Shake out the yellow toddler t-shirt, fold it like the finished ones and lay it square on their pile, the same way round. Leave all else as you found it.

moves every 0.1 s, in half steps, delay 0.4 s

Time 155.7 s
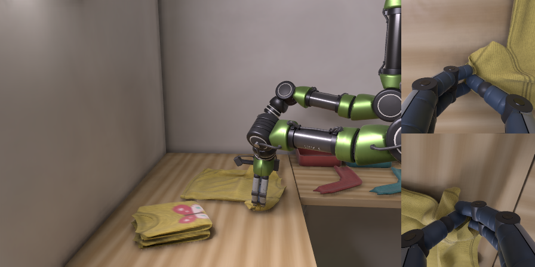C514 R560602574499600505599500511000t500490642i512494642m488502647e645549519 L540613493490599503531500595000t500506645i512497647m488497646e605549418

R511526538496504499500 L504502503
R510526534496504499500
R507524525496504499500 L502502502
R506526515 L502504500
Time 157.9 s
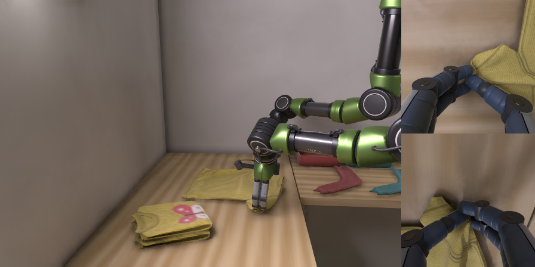C514 R564616588500600501600500504000t500490642i512499642m488506646e639549525 L540616492490599503531500595000t500506645i512497647m488497646e606549418

Rt500501500
hold
hold
hold
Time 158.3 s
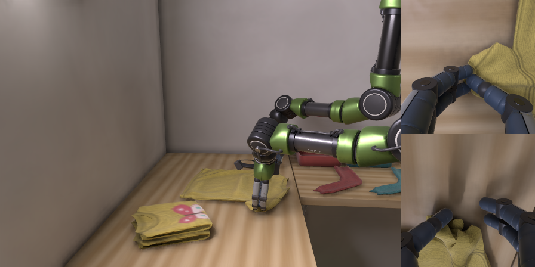C514 R564616588500600501600500504036t500472645i512524646m488527647e639549525 L540616491490599503531500595000t500506645i512497647m488497646e606549418

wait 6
R502490498500496500500t500493500i500508500m500507500
R502480500502492500500
R502468500506486501500m500506500
R502460500508480501500
R502460498510474501500i500501500
R502462498510470503500
R502468498509466505500
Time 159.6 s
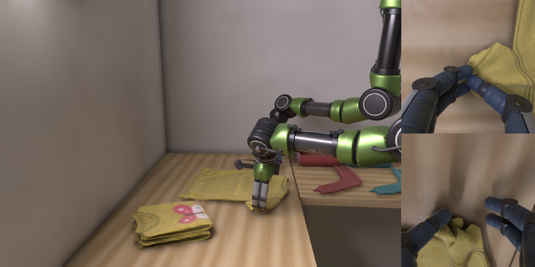C514 R564615588500600501600500505045t500468646i512530647m488531647e639549525 L540616492490599503531500595000t500506645i512497647m488497646e606549418

R502472498509462507500
R500474498509460507500
R501476496511458508500
R499476496511456508500
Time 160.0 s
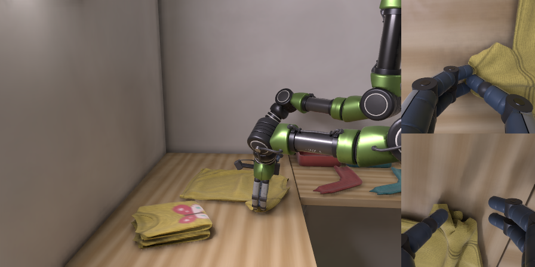C514 R564609588498600506598500520050t500466645i512533647m488533647e640549524 L540616492490599503531500595000t500506645i512497647m488497646e606549418

R499478496511456508500
R499480496511456508500
R497480496509458507500
R497482496509458507500
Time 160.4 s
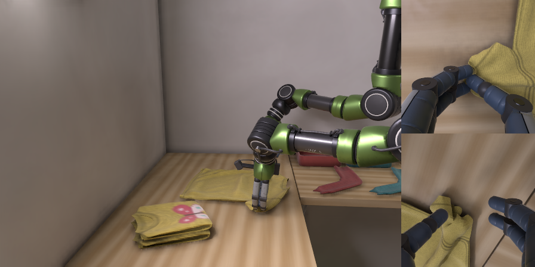C514 R564605588493599511591502541050t500466645i512533647m488533647e640549523 L540616492490599503531500595000t500506645i512497647m488497646e606549418

R495484495509458507500
R495486493511456508500
R495488493511456508500
R493490493511456510500
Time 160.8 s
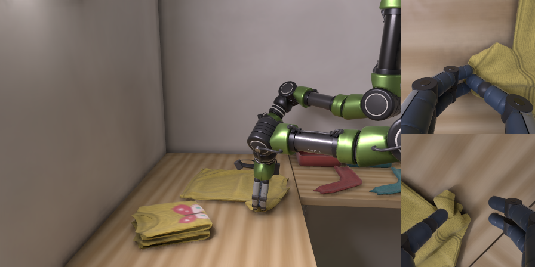C514 R563602588486598514581503559050t500466645i512533647m488533647e640549524 L540616492490599503531500595000t500506645i512497647m488497646e606549418

R493492493509458509500
R493494493507464507500
R495496493507472505500
R497498496506482503500
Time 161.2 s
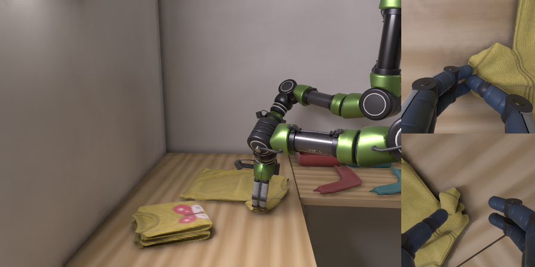C514 R562600587479597515565502576050t500466645i512533647m488533647e639549525 L540616492490599503531500595000t500506645i512497647m488497646e606549418

R501498496
hold
hold
hold
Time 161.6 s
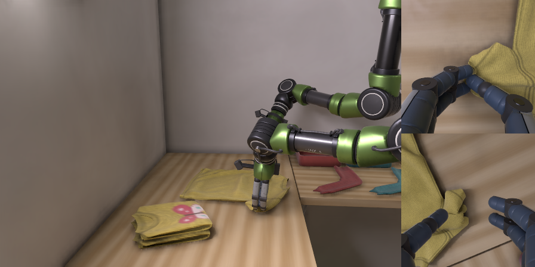C514 R561599586471595515546500589050t500466645i512533647m488533647e639549526 L540616492490599503531500595000t500506645i512497647m488497646e606549418

hold
R503508496499498496500t500505500i500492500m500492500
R505516493497494494500i500490500m500490500
R506530489494490487500t500505500i500495500m500495500
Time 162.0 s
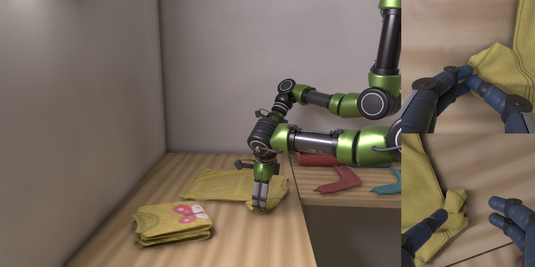C514 R560599586471594515544499590050t500466645i512533647m488533647e639549526 L540616492490599503531500595000t500506645i512497647m488497646e606549418

R508538487492486483500t500505500i500495500m500495500
R506542487492484481500t500505500
R506542487493484479500t500503499
R504542488492486481500t500511497i500491498m500491498
R503538490492488483500t500504499i500497499m500497499
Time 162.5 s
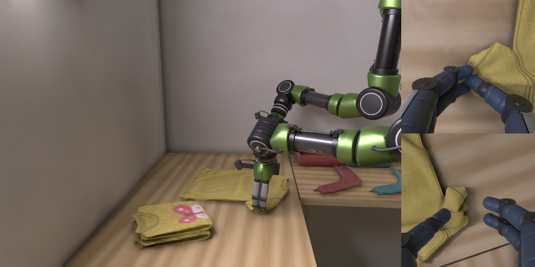C514 R561602585474596512541500591038t500471646i512526647m488526647e637549528 L540616491490599503531500595000t500506645i512497647m488497646e606549418

R501536492494490487500t500509498i500493498m500493498
R501534494495492489500t500496502i500504501m500504501
R501532494497494490500
R501528496497496492500
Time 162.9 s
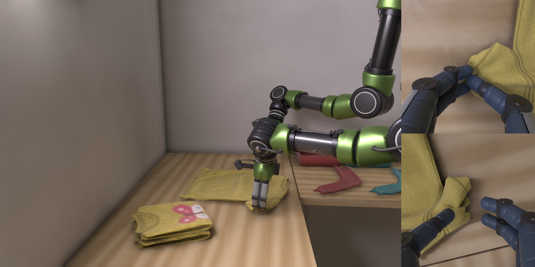C514 R562608583483598507534499594029t500476645i512522646m488522646e634548531 L540616492490599503531500595000t500506645i512497647m488497646e606549418

R501522496499496494500
R500516498499498496500
R502510498
hold
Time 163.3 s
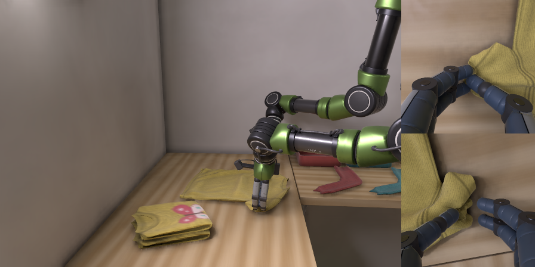C514 R562615582490599503529500596027t500478645i512522646m488521646e630547534 L540616492490599503531500595000t500506645i512497647m488497646e606549418

R502506498500500498500t500498500
hold
hold
hold
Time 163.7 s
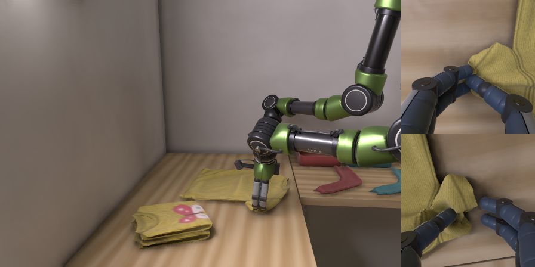C514 R562617582492600502528500596029t500477645i512523646m488523646e629547535 L540616491490599503531500595000t500506645i512497647m488497646e606549418

R503504496t500501501i500496500m500496500
R503504494t500503501i500495500
Rm500495500
R501506494t500503501i500495500m500495500
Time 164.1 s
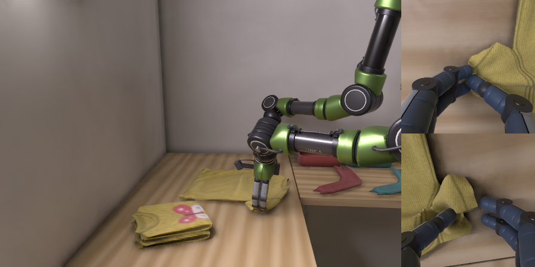C514 R562617582493600502528500596029t500477644i512523646m488523646e629547536 L540616491490599503531500595000t500506645i512497647m488497646e606549418

R501506494t500504500i500495500m500495500
R501506494i500495500m500495500
R501506494t500504500i500495500m500495500
R503506494t500503501i500495500m500495500
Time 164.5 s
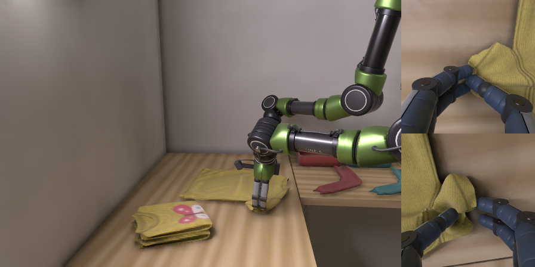C514 R562617581493600502528500596021t500480645i512518646m488518646e629547535 L540616491490599503531500595000t500506645i512497647m488497646e606549418

R503506494t500503501i500495500m500495500
R503504494t500498501i500495500m500495500
R501506494i500495500m500495500
R501506494i500495500m500495500
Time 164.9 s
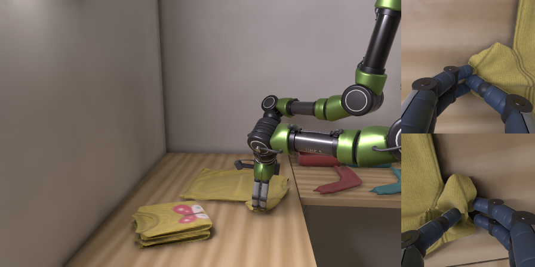C514 R561617580493600502528500596013t500483645i512513647m488513647e629547535 L540616491490599503531500595000t500506645i512497647m488497646e606549418

Ri500494500m500495500
Ri500494500m500495500
Ri500493499m500494500
Rt500504499i500494497m500495498
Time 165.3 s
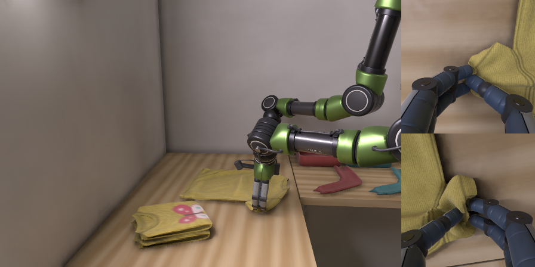C514 R561617580493600502528500596006t500485644i512508647m488508647e629547535 L540616491490599503531500595000t500506645i512497647m488497646e606549418

Rt500515494i500486492m500487493
Rt500525487i500479488m500480488
Rt500527485i500478487m500479487
hold
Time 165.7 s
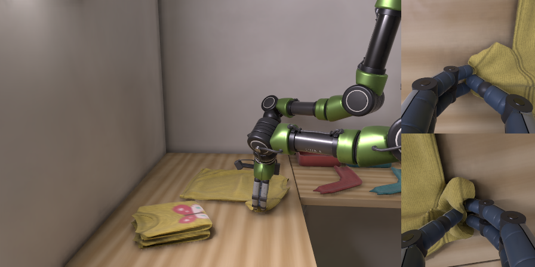C514 R561617580493600502528500596002t500485644i512504648m488503647e629547534 L540616492490599503531500595000t500506645i512497647m488497646e606549418

hold
R503496496t500524487m500481488
R503488494502498502500
R501478490502496502500
R500468486501496504500
R496464481501496504500
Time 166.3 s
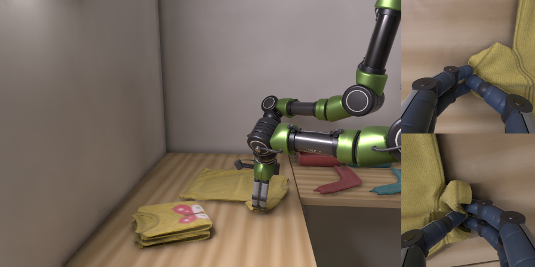C514 R561617579493600502528500596000t500489643i512502646m488500645e629547534 L540616491490599503531500595000t500506645i512497647m488497646e606549418

R497462479501496504500
R495464475503496504500
R496464473508496503500
R494464471510496501500
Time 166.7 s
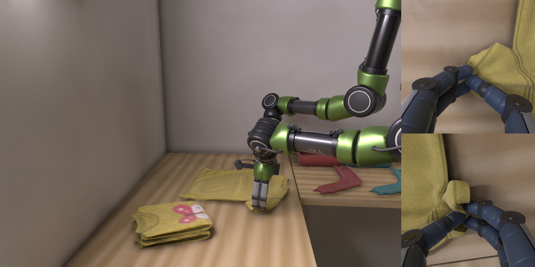C514 R561614578492600502526500596000t500489643i512502646m488500645e631547533 L540616492490599503531500595000t500506645i512497647m488497646e606549418

R494464469512498502500
R494468467512498502500
R493472465512498502500
R493480463512498502500
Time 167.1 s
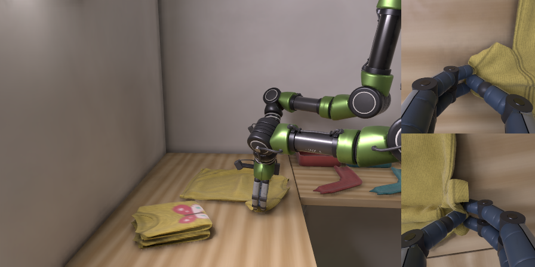C514 R560609575490599505524498597000t500489643i512502646m488500645e633548530 L540616492490599503531500595000t500506645i512497647m488497646e606549418

R493484461512498500500
R493490459512498500500
R494494457512500498500
R492494455512500498500
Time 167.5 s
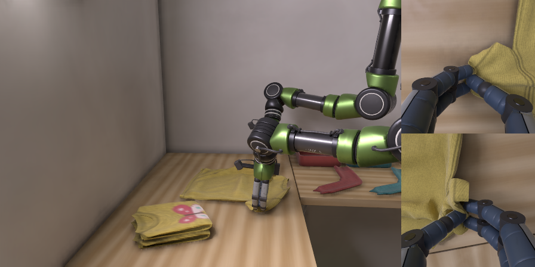C514 R559603569489599512523491597000t500489643i512502646m488500645e637549526 L540616491490599503531500595000t500506645i512497647m488497646e606549418

R492496455514500498500
R492498455512500498500
R492500457512500498500
R491506458510500497500
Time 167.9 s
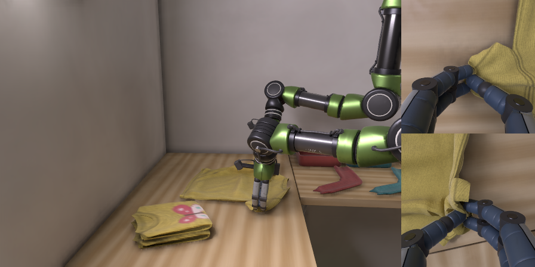C514 R558602564490598518522485596000t500489643i512502646m488500645e639549523 L540616491490599503531500595000t500506645i512497647m488497646e606549418

R493512461510500497500
R493520461510500497500
R493526463510500497500
R494528467508500497500
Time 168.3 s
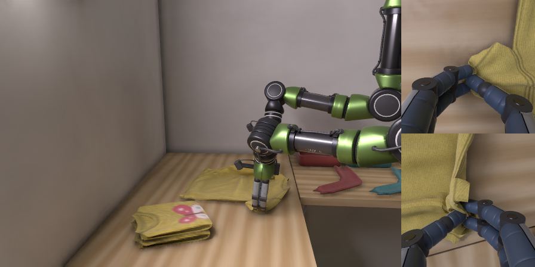C514 R556602557491596525522478595000t500489643i512502646m488500645e642549521 L540616491490599503531500595000t500506645i512497647m488497646e606549418

R496530471508500497500
R497534473507500495500
R497534477507502495500
R496532483
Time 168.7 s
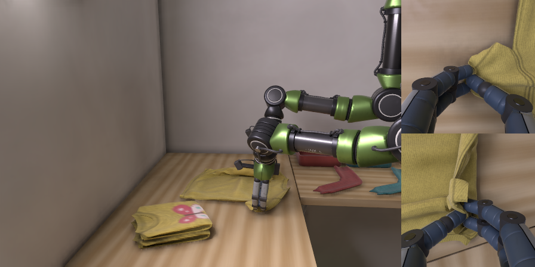C514 R555605551493595530522472593000t500489643i512502646m488500645e644549521 L540616491490599503531500595000t500506645i512497647m488497646e606549418

R498526488504500499500
hold
R501508496502500500500
hold
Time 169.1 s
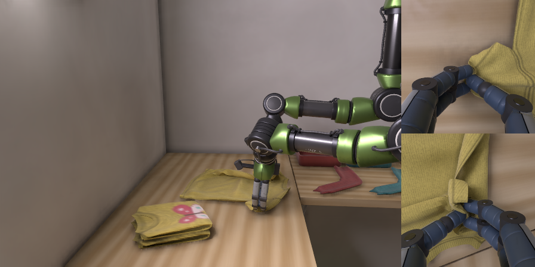C514 R554611547496594534521467592000t500489643i512502646m488500645e643549521 L540616491490599503531500595000t500506645i512497647m488497646e606549418

hold
hold
R501498496498500500500
R501498494496500499500t500516492i500487492m500490493
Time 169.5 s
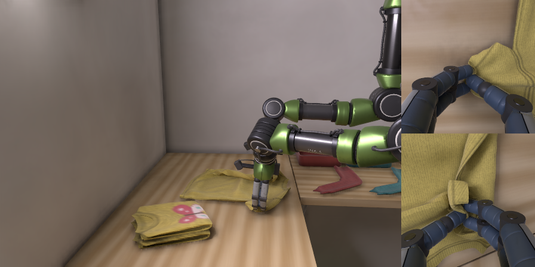C514 R554613546496593536521466592000t500489643i512502646m488500645e643549521 L540616491490599503531500595000t500506645i512497647m488497646e606549418

R499498492494500501500t500501499i500505498m500508499
R499498492494500501500t500488502i500519500m500520501
R499498492492500503500t500484503i500522501m500524502
R499496492t500484503i500521501m500522502
R501496492492500501500t500493502i500510501m500511501
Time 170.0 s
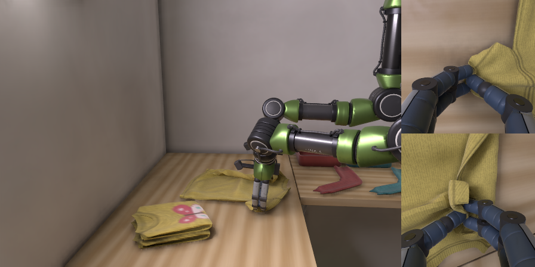C514 R554613546497594535521467592000t500489643i512503646m488500645e643549521 L540616491490599503531500595000t500506645i512497647m488497646e606549418

R501496492492500501500i500502500m500503500
R499498492492500501500i500499500
R499498492494500503500t500505498i500496499m500495499
Rt500510497i500493499m500492499
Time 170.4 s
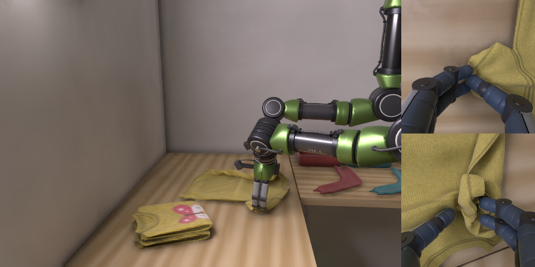C514 R553613544496595531522471593032t500475645i512524646m488524646e643549521 L540616491490599503531500595000t500506645i512497647m488497646e606549418

Rm500493499
Rt500504499i500496499m500497499
Rt500493502i500504501m500505501
hold
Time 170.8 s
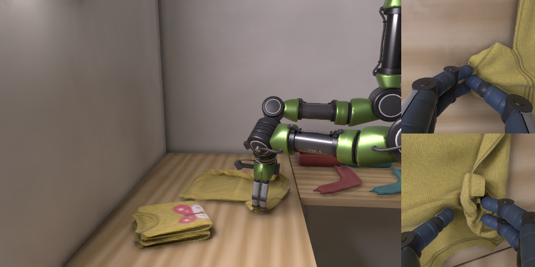C514 R553613543495596527522475594030t500476645i512523646m488523646e643549521 L540616491490599503531500595000t500506645i512497647m488497646e606549418

hold
R499498494498500500500t500495501i500504501m500504501
R498498486494500501500t500489500i500511500m500511500
R495498477492500501500t500481500i500519500m500519500
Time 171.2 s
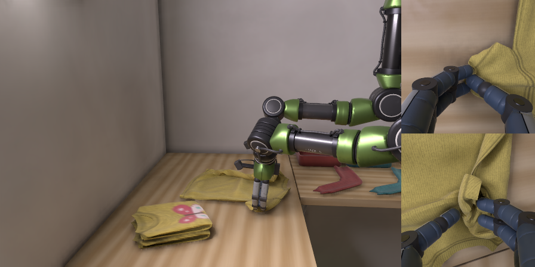C514 R553613543495596526522475594024t500480644i512520646m488520646e643549521 L540616491490599503531500595000t500506645i512497647m488497646e606549418

R494496471490500503500t500478500i500522500m500522500
R490494468488500502500
R490492466487500504500
R491488464487500506500
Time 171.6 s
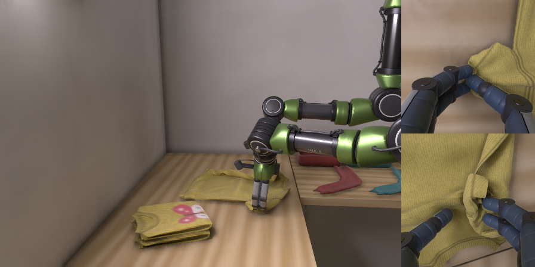C514 R553613542494597525522477595041t500470646i512528647m488528647e643549521 L540616491490599503531500595000t500506645i512497647m488497646e606549418

R491482464489500509500
R492472467488498511500
R492460473490498513500
R489448488492500517500
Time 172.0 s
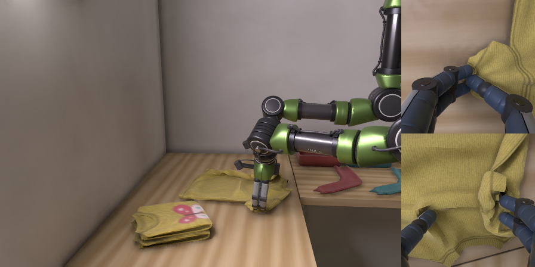C514 R551612537493598519523483596078t500452646i512547647m488547647e642549521 L540616491490599503531500595000t500506645i512497647m488497646e606549418

R485438506493502521500
R476430525495502526500
R466424540494504527500
R459426551496504528500
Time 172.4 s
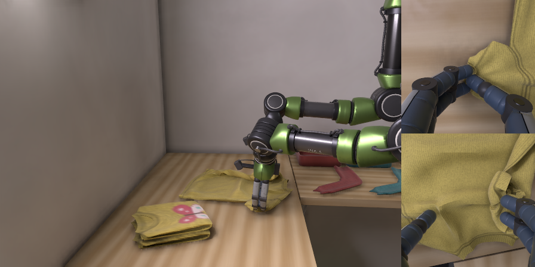C514 R549608532487598513523490597079t500451646i512547647m488547647e644549521 L540616491490599503531500595000t500506645i512497647m488497646e606549418

R452432554498504528500
R448440558503502527500
R443446561505502523500
R439448566505502521500
